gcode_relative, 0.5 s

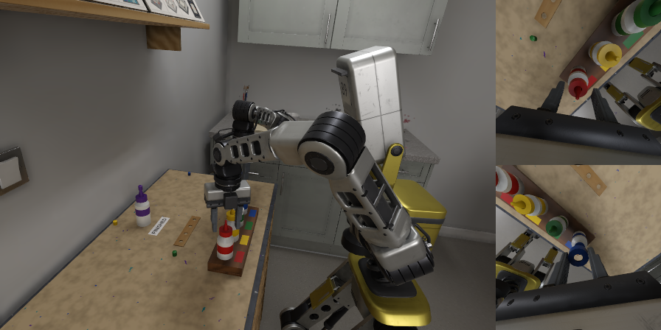R 392 -166 1072, 0 0 -100, 71 -71 0, 34. L 415 49 1021, 0 0 -100, -95 -32 0, 51. Base. Camera 362 685 1481, 1 -91 -40, -100 -4 6

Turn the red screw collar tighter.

T1 G91 G1 X-7.5 Y-8.3 Z-9.3 A0.2 B-0.2 C6.0 S30.0
T2 G91 G1 X1.1 Y-0.9 Z-10.6 A-0.1 B0.1 C14.8 S51.0
